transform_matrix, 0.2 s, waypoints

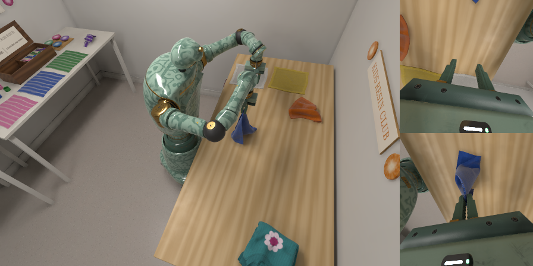R 467 -46 1029, 0 0 -100, 100 1 0, 6. L 460 225 1011, -1 0 -100, -100 -2 1, 46. Base. Camera 588 -836 1894, -27 54 -80, 93 34 -8
right matrix: -0.009 1.000 0.000 0.467 1.000 0.009 0.003 -0.046 0.003 0.000 -1.000 1.029; gripper: 0.006
left matrix: 0.020 -1.000 -0.006 0.460 -1.000 -0.020 0.001 0.225 -0.002 0.006 -1.000 1.011; gripper: 0.046
base: 0.000 0.000 0.000

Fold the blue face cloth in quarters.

right matrix: -0.009 1.000 -0.002 0.467 1.000 0.009 0.000 -0.070 0.000 -0.002 -1.000 1.005; gripper: 0.007
left matrix: 0.019 -1.000 -0.005 0.461 -1.000 -0.019 0.000 0.202 0.000 0.005 -1.000 1.009
